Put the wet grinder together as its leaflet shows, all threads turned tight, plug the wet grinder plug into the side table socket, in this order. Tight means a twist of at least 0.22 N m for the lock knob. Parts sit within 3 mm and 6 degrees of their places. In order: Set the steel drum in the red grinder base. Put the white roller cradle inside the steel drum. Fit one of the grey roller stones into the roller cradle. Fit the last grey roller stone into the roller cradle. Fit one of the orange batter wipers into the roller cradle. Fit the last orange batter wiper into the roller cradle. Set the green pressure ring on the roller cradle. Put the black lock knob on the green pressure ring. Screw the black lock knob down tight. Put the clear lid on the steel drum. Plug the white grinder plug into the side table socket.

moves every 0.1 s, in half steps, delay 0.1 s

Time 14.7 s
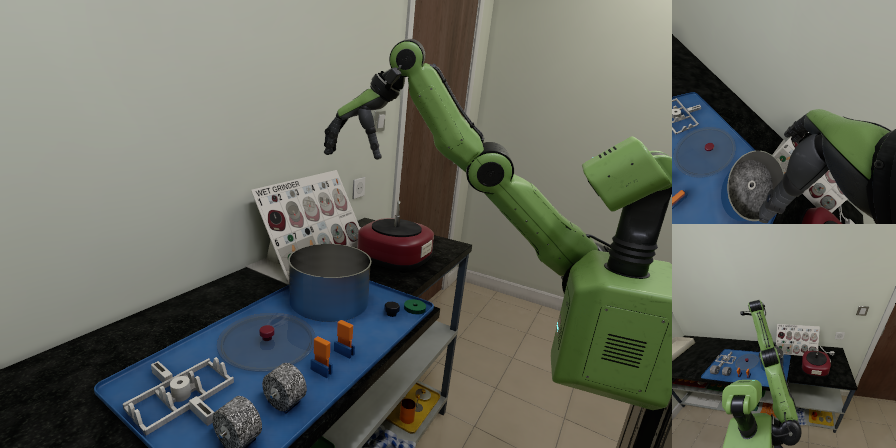C519 R512534476500600500409500541096t515488623i521606624m504606625r487607622e585539465

hold
R500498500
R500490500e500490500
R500480500e500480500
R500470500e498470500
R500462500e502460500
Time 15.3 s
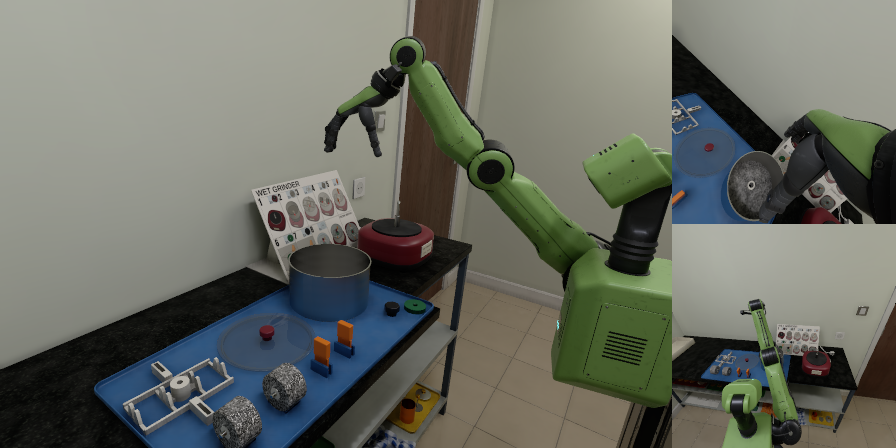C519 R512532476500600500409500541096t515488623i521606624m504606625r487607622e585537465

R500452500e506450497
R500444500e509442495
R500442500e510444497
R498448500e504448498
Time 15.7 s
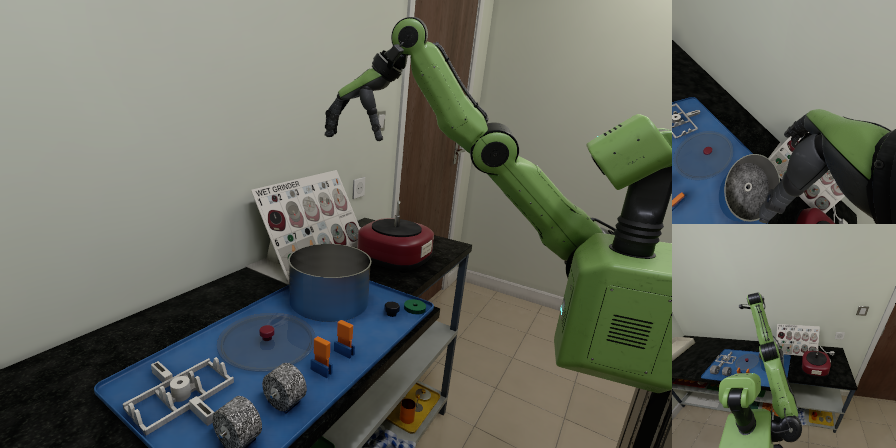C519 R513523476500600500409500542096t515488623i521606624m504606625r487607622e586527465

R496450500e502452498
R496452500e502454500
R498452498e500454500
R500452498e500454500
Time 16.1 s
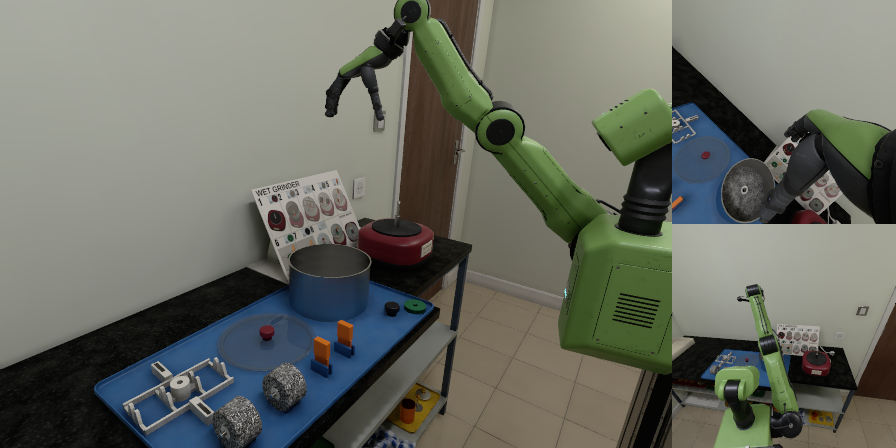C519 R512513477499600501409499542096t515488623i521606624m504606625r487607622e587516465

R498450500e500454500
R498450500e500454500
R498448500e504452500
R498450500e502452498
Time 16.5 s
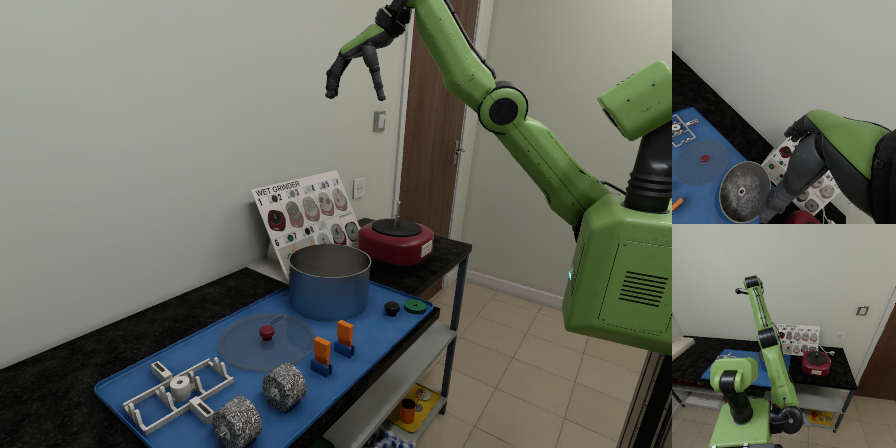C519 R513503476499600501409499542096t515488623i521606624m504606625r487607622e586507465

R498450500e502452500
R498452500e500456500
R498452500e500454500
R498450500e502454500
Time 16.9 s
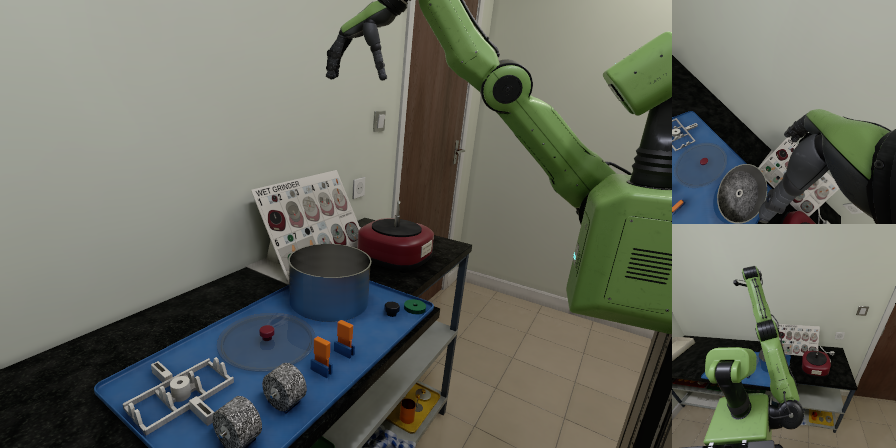C519 R513492476499600501409499542096t515488623i521606624m504606625r487607622e587496465

R498452500e500454500
R498450498e500454500
R498452498e500454500
R498452500e500454500
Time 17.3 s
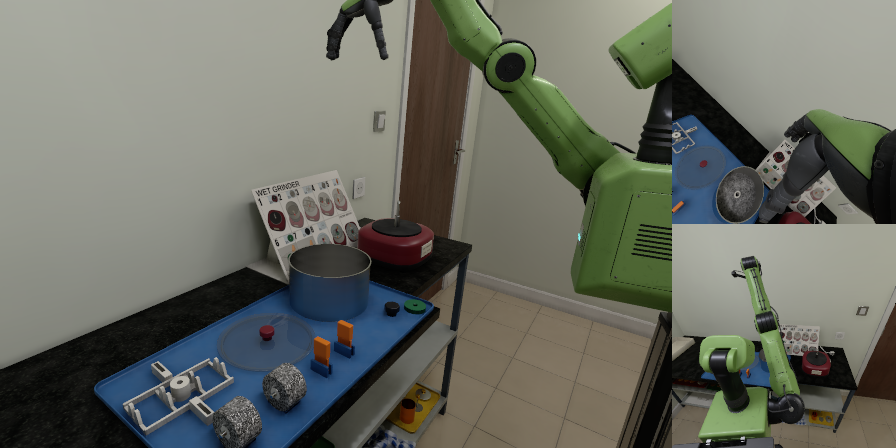C519 R513483476499600501409499542096t515488623i521606624m504606625r487607622e586487465

R498456500e496458502
R500464500e491468505
R500474500e492478503
R498486500e496488500
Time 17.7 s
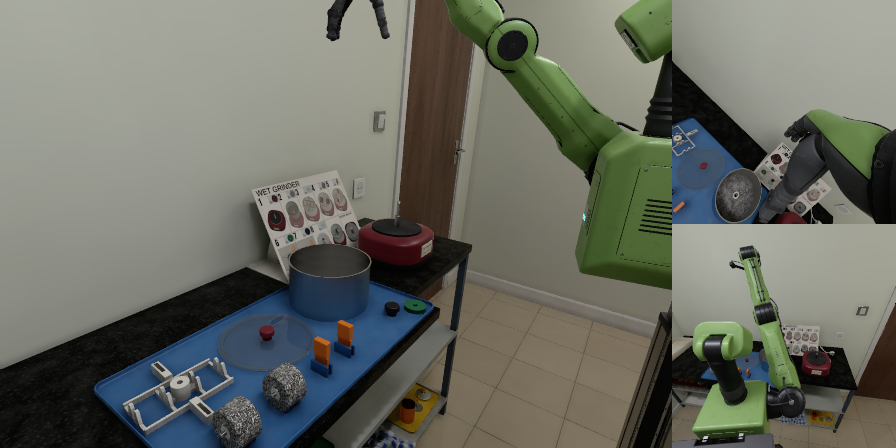C519 R513474476500600500409500542096t515488623i521606624m504606625r487607622e585478465

hold
hold
hold
hold
B500500503
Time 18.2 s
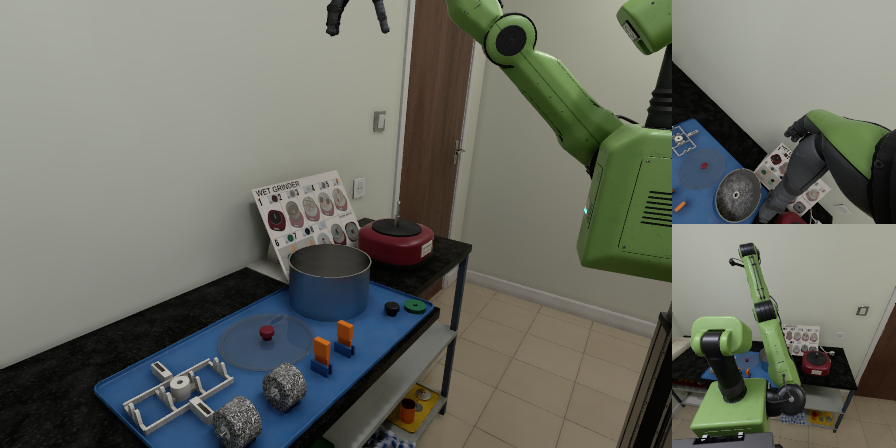C519 R512472476500600500409500541096t515488623i521606624m504606625r487607622e585476465

B500500515
B500500533
R498500496 B500500551
R497502492 B500500561
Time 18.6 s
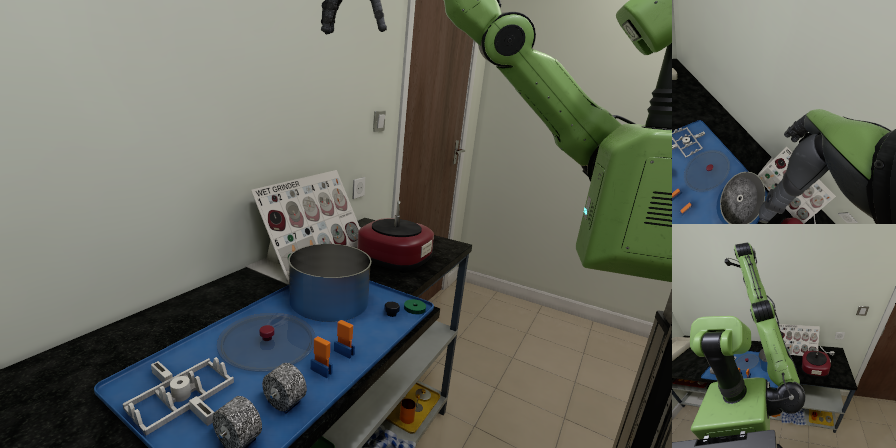C519 R509472468500600500407500536096t515488623i521606624m504606625r487607622e583477463

B500500563
B500500558
R502498502 B500500545
R502498504 B500500527
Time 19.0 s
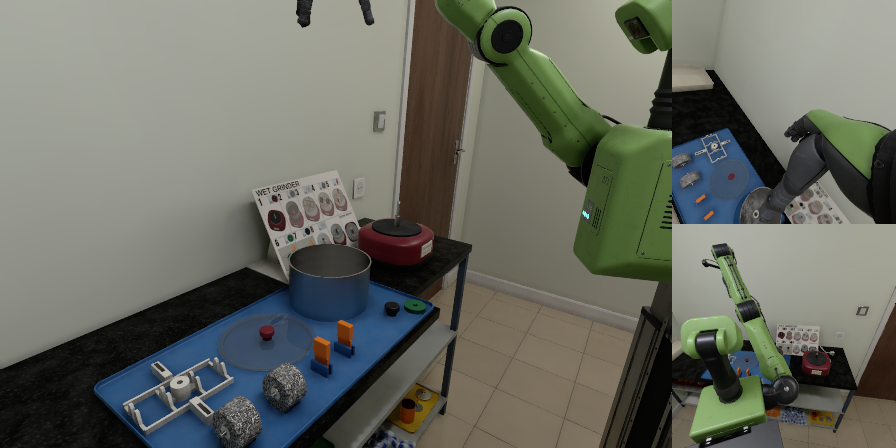C519 R501472442500600500402500519096t515488623i521606624m504606625r487607622e575477450

hold
R501498506
hold
hold
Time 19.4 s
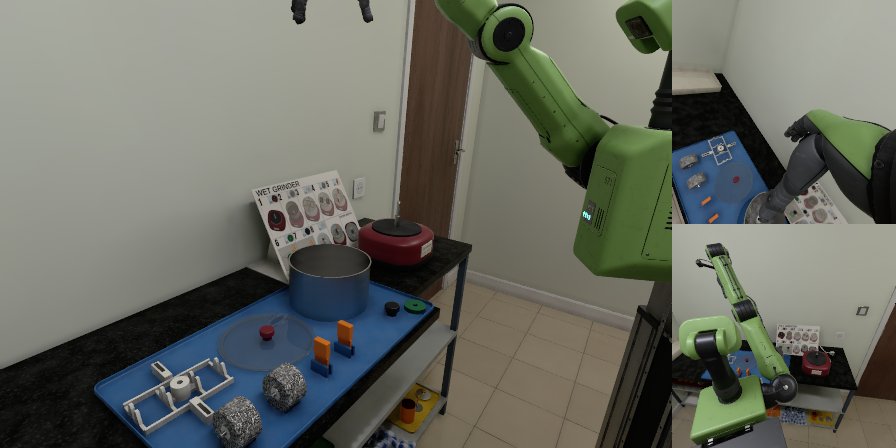C519 R500472439500600500401500516096t515488623i521606624m504606625r487607622e573476447

hold
hold
R474534515492504499500t500507501i500493501m500492500r500493500
R447568531484508500500t500512501i500488501m500488500r500488500
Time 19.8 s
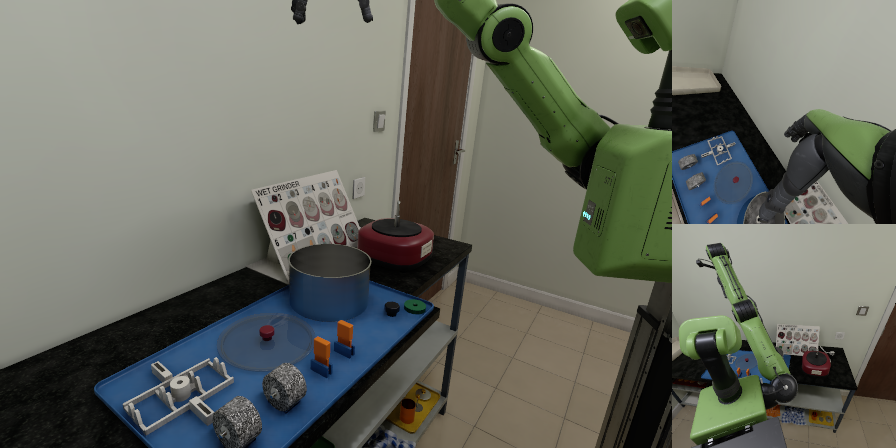C519 R500472439500600500401500516096t515488623i521606624m504606625r487607622e573476447

R433592543482512500500t500512501i500486501m500488500r500488500
R437594542482512502500t500512500i500489500m500488500r500488500
R451596540484512504500t500512500i500489500m500488500r500488500
R460596539485512506500t500512500i500489500m500488500r500488500
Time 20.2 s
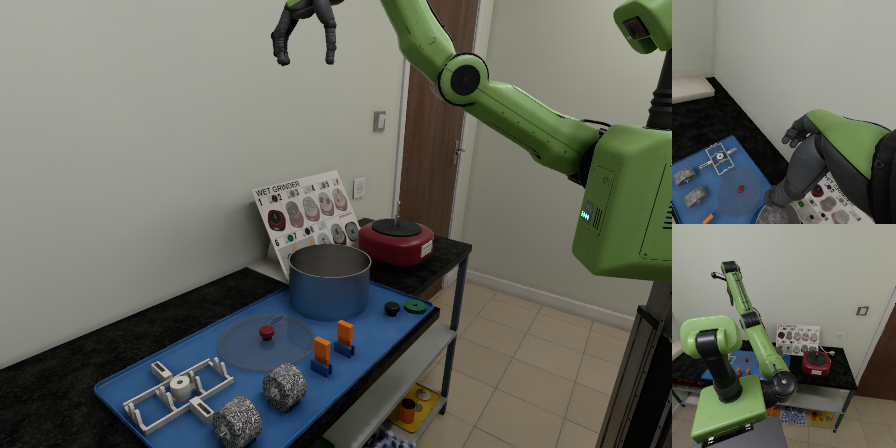C519 R487491447498599487403501524070t515504624i521588626m504590625r488590622e560495453

R469598540487512506500t500512500i500489500m500488500r500489500
R475602541487512508500t500512499i500495499m500497499r500495500
R485604542489512507500t500501500i500498500m500498500r500498500
R497606541493512507500t500504500i500495500m500497500r500498500
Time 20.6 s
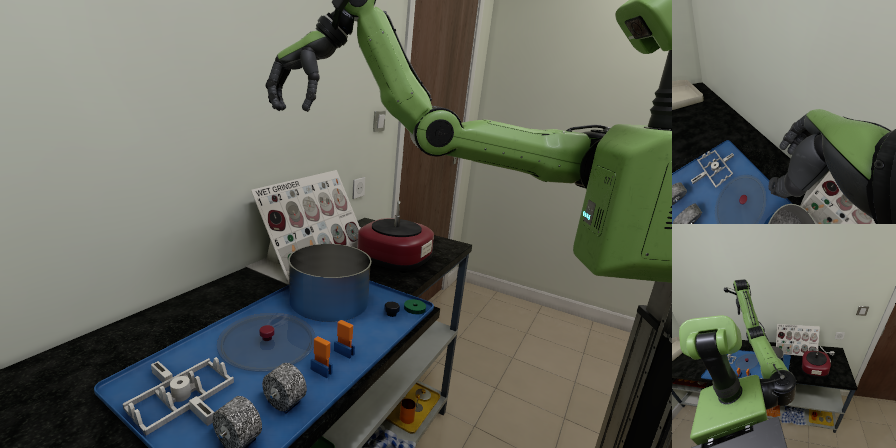C519 R481511455491597478406499533045t515519624i521577625m504579625r488579622e553520459

R511602539495510509500t501519496i500486498m500491499
R521602538497508508500t500504500i500497500m500499500
R529602537499508508500t500495500i500505500m500501500
R533602536501506506500t499488502i500508501
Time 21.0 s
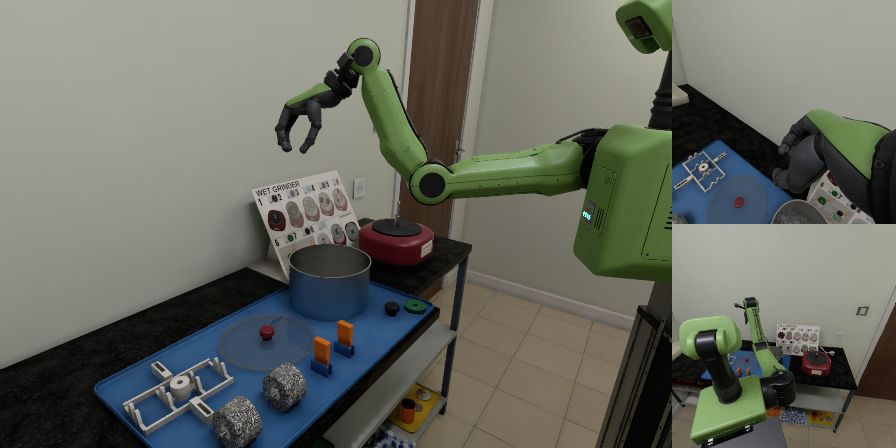C519 R483533463483595475408494539030t515527623i521570625m504574625r488577622e554547463

R539600538505506507500
R543596537507504509500
R549594534509504507500
R553592534511502505500
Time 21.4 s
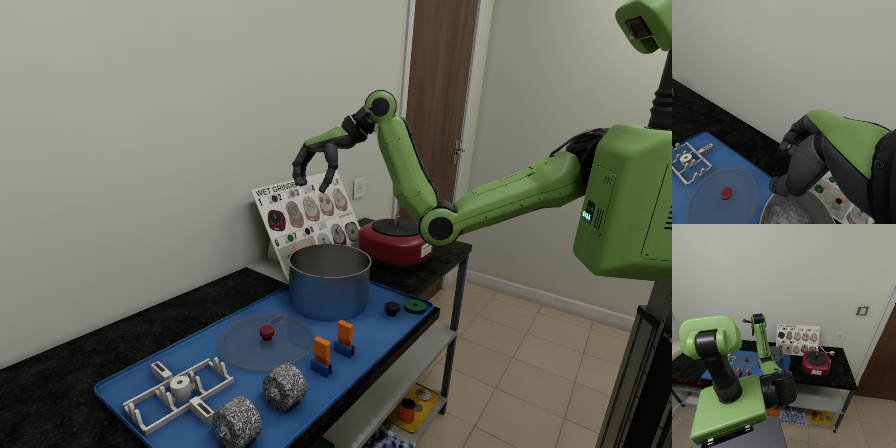C519 R491554471476595479411487543043t515517625i521576625m504576625r488577622e562571466

R555592534514500502500
R556592533516500502500
R560588531516500500500
R564586530516500496500
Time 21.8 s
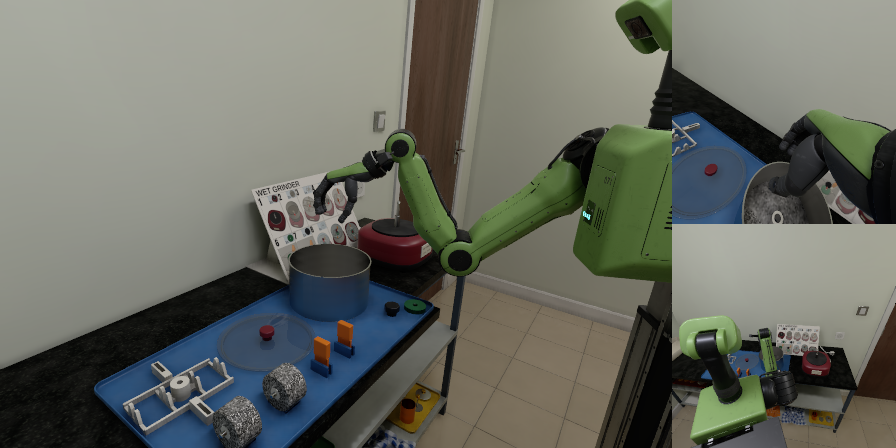C519 R503573478473596489411480542044t515517625i521576625m504576625r488577622e577590470

R566584528517498494500
R568582526519496492500
R573580523519494492500
R571572521517494492500
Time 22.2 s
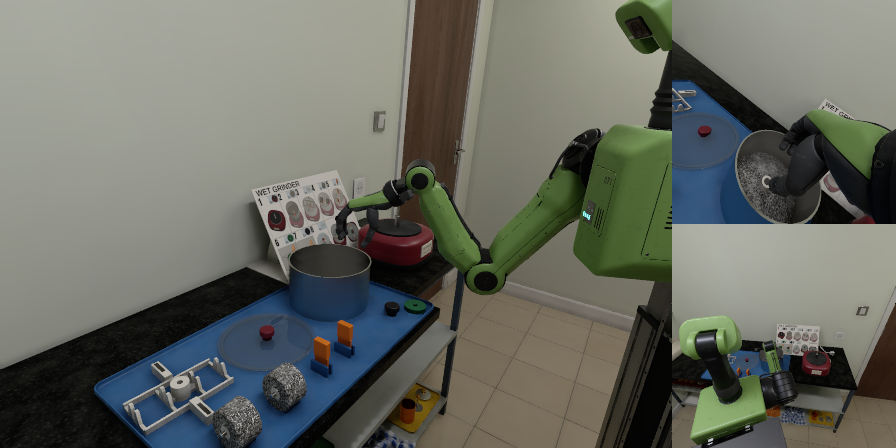C519 R517591484478597501410479537044t515517625i521576625m504576625r488577622e595604474

R546544512511496495500
R517516504
hold
hold
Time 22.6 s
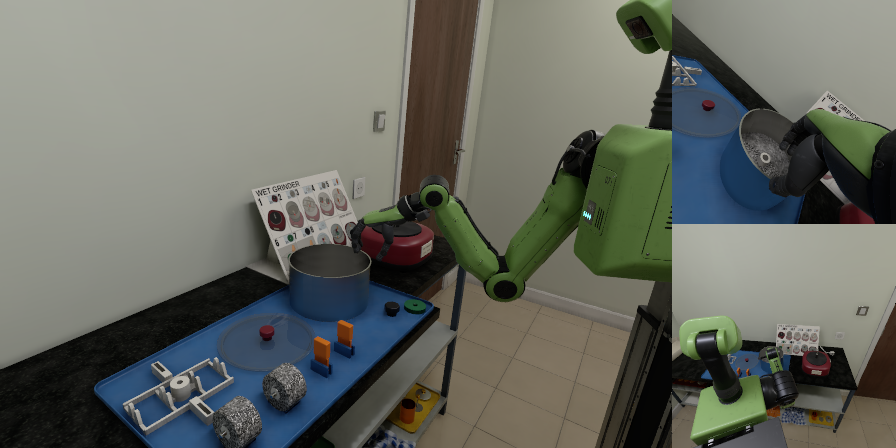C519 R526599486480598507408479533044t515517625i521576625m504576625r488577622e608610476

hold
hold
R498524502
R497550504
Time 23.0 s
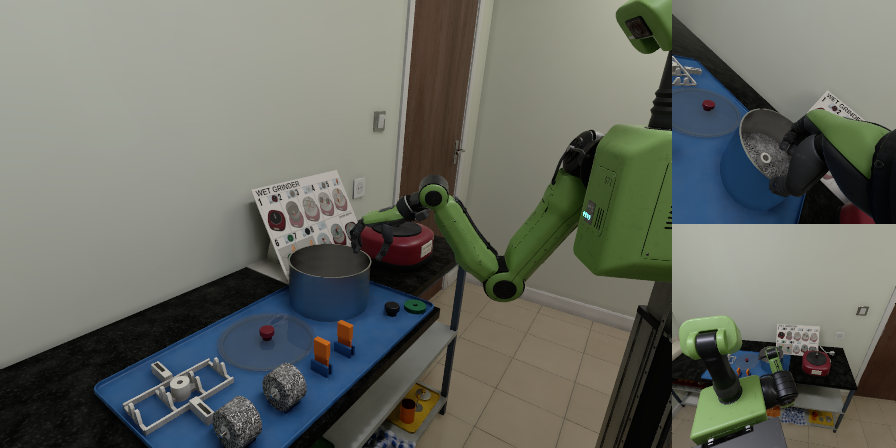C519 R525599486480598507408479533044t515517625i521576625m504576625r488577622e608609476

R499564506
R502562504500498500500
R502560502
R500560500500498500500
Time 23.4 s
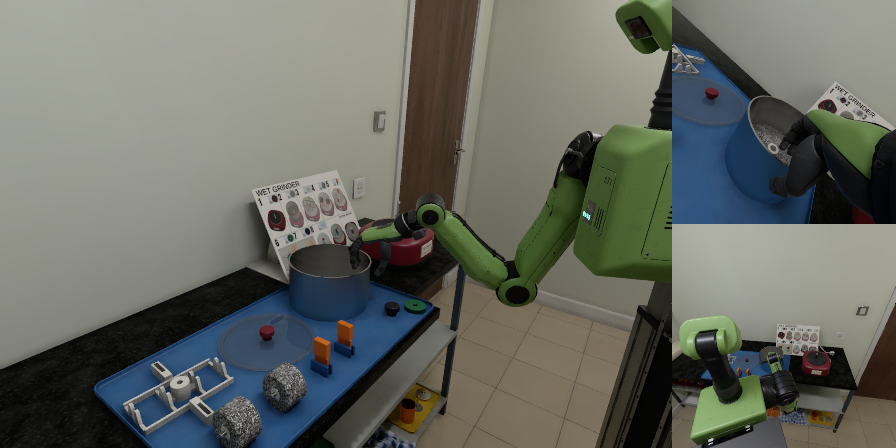C519 R525610487481598507408479533044t515517625i521576625m504576625r488577622e616612475

R500558500
R502552502500498500500
R502532502
R500512500
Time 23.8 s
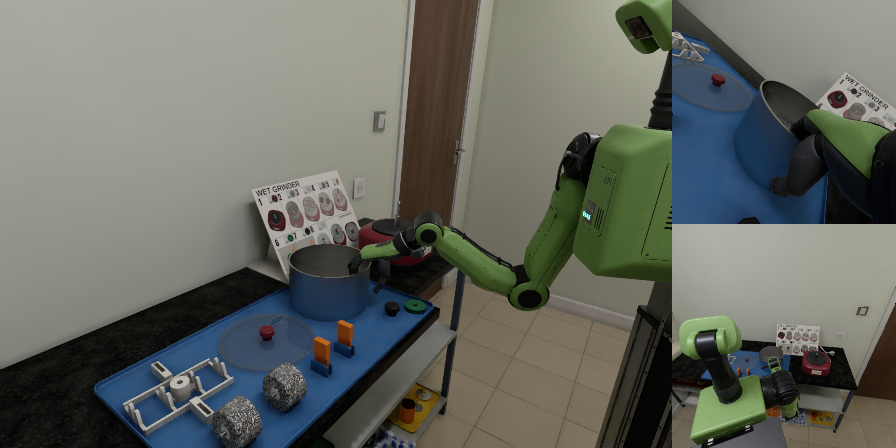C519 R525623488481598507407480532044t515517625i521576625m504576625r488577622e622614474

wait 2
R500500500
hold
R500502500
R500506500
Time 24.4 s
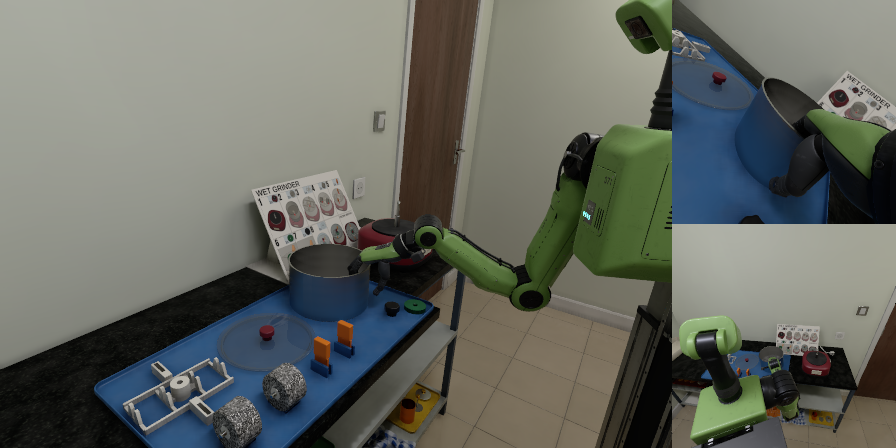C519 R525624488481598507407479532044t515517625i521576625m504576625r488577622e623614474

R500510500
R500512498
R500512498
R500512500
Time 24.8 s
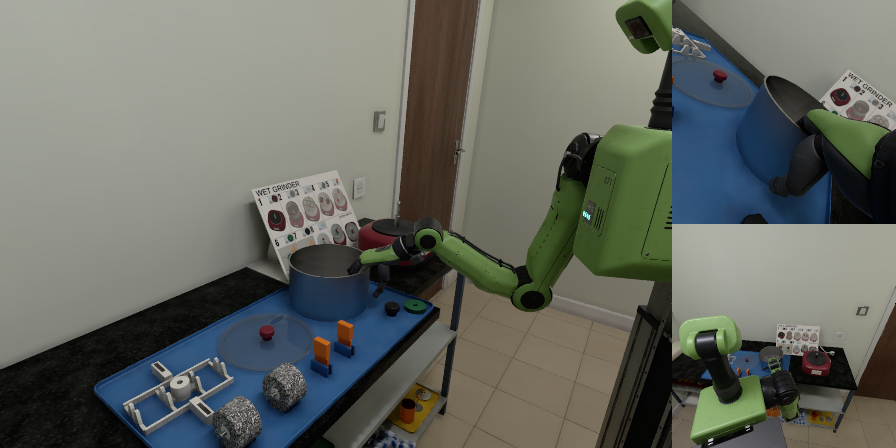C519 R525626488481598506407480531044t515517625i521576625m504576625r488577622e624614473

R500512500
R500512500500498500500
R500512500
R502512500
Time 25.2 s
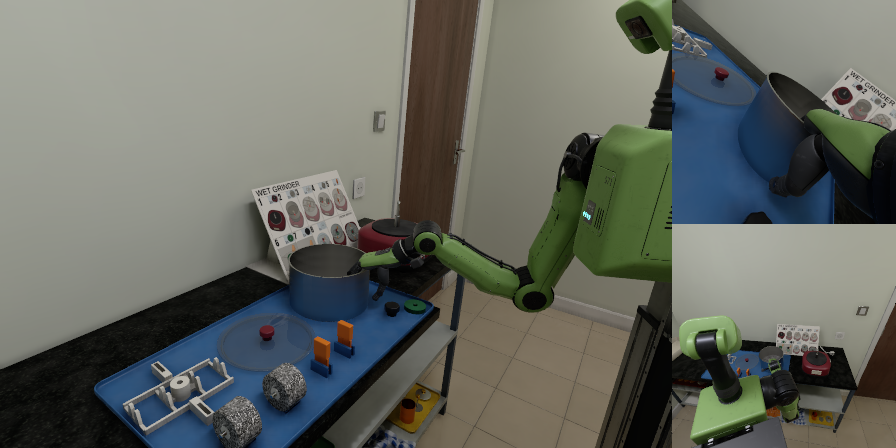C519 R525628488480598507407479531044t515517625i521576625m504576625r488577622e625614473

R500500500500500500500
hold
hold
hold
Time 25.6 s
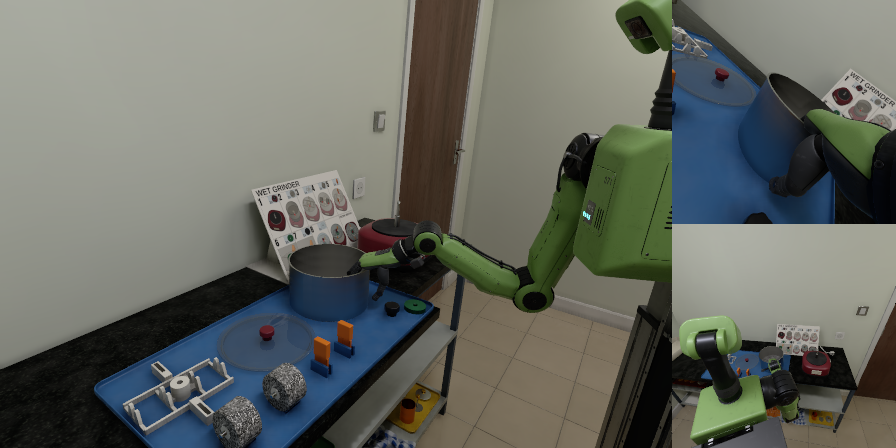C519 R525627487480598506407479531044t515517625i521576625m504576625r488577622e625615473

hold
hold
Rt500505500i500497500m500497500r500496500
R500502500500500498500t500506500i500495500m500496500r500495500
Rt500506500i500495500m500496500r500495500
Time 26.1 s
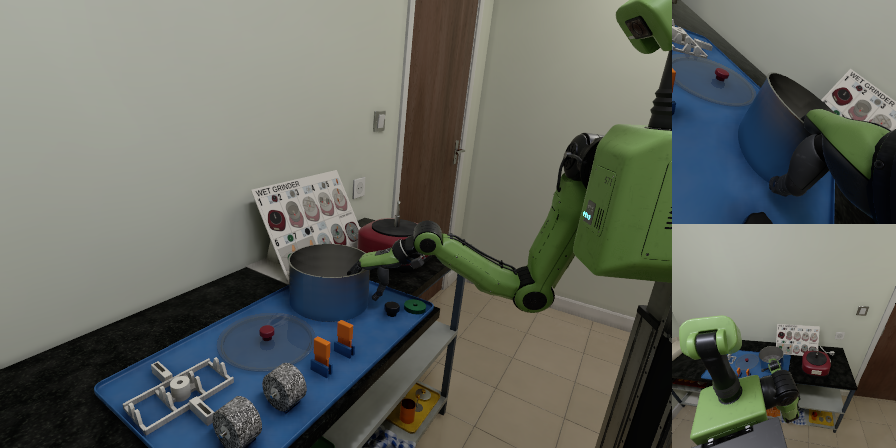C519 R525627487480598506407479531040t515520625i521574625m504574625r488575622e625615473

R500502500t500505500i500495500m500496500r500495500
Rt500505500i500495500m500496500r500495500
Rt500505500i500495500m500496500r500495500
Rt500505500i500495500m500496500r500495500
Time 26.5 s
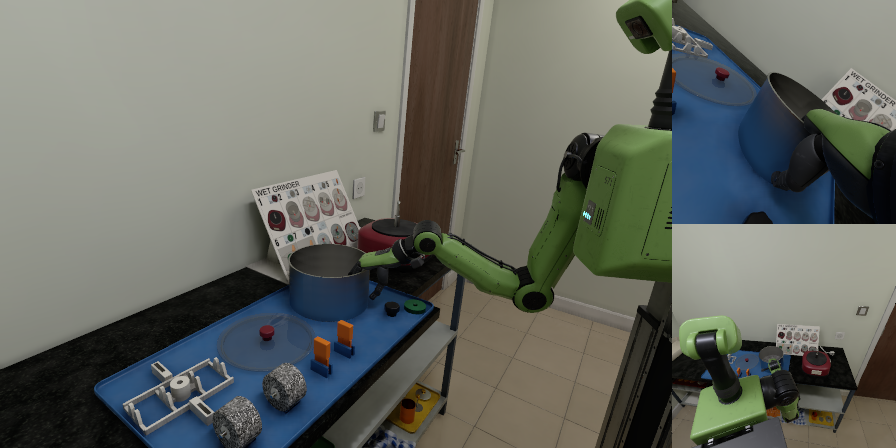C519 R525627487481598506407480531029t515525625i521569625m504570625r488569622e625614473

Rt500505500i500495500m500496500r500495500
Rt500504500i500495500m500496500r500495500
Rt500505500i500495500m500496500r500495500
Rt500505500i500495500m500496500r500495500
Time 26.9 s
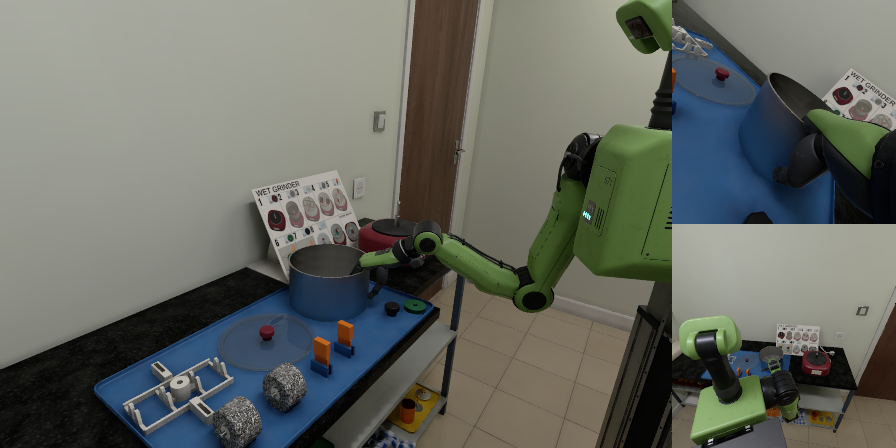C519 R525627487481598506407480531016t515532625i521562625m504564625r488562622e625614473

Rt500505500i500495500m500496500r500494500
Rt500500499i500495500m500496500r500494500
Rt500499499i500494500m500496500r500494500
Ri500494500m500496500r500495500
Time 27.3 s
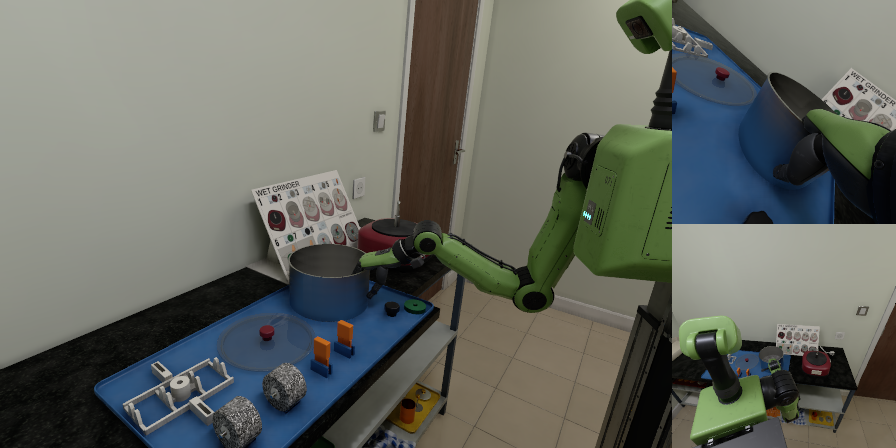C519 R525627487481598506407480531009t515534625i521555626m504559625r488555622e625614473

Rm500495500
Rm500495500
Rm500495500
Rt501507498i500494498m500499499r500498499
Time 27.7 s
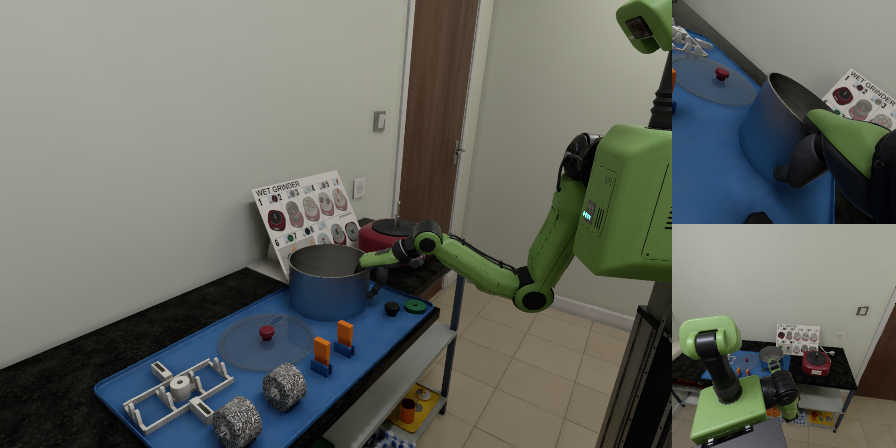C519 R525627487481598506407480531005t515533624i521551626m504553625r487552622e625614473

Rt503525491i498484493m500496497r501496498
Rt505539480i497475487m501492494r501493497
Rt506543475i495473484m501490494r501493496
Rt505544474i493472483m501491495
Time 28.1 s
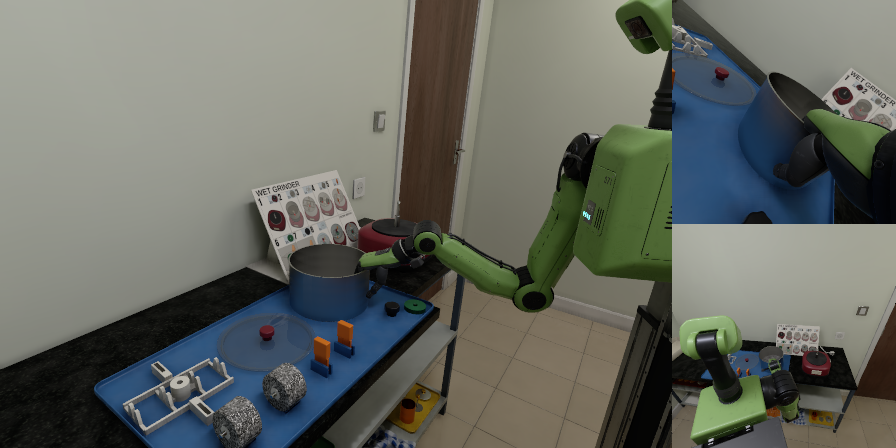C519 R525628488481598506407480531000t516536624i523549625m505550623r488551622e625614473

Ri495471483r501492496
Rt506542475m499491496
hold
hold
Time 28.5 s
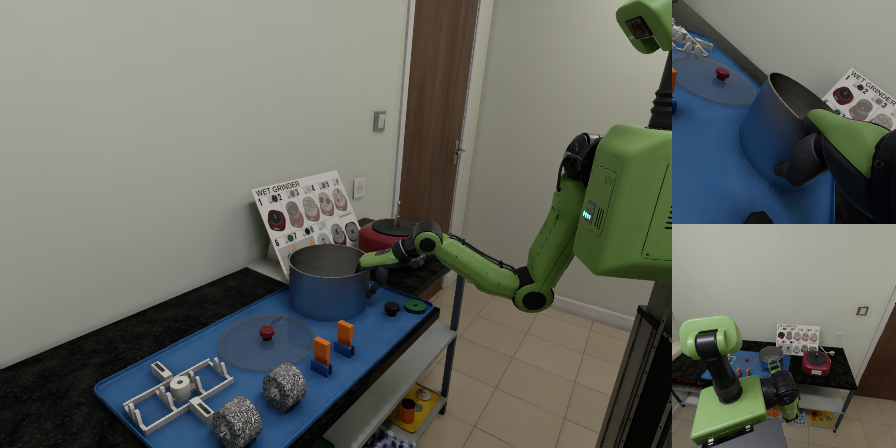C519 R525628487481598506407480531000t515537623i521549625m507549623r487551622e624615473

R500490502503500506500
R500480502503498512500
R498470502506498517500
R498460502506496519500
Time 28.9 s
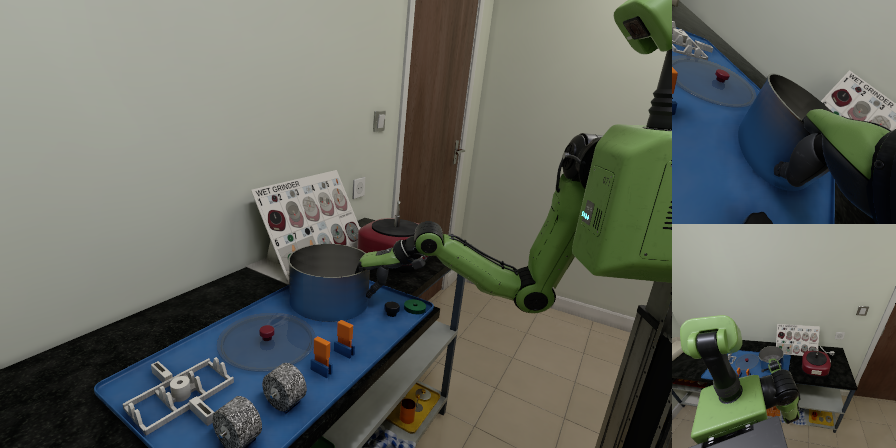C519 R525627487477597507408476530000t515536624i521549625m507549623r487550622e626615473

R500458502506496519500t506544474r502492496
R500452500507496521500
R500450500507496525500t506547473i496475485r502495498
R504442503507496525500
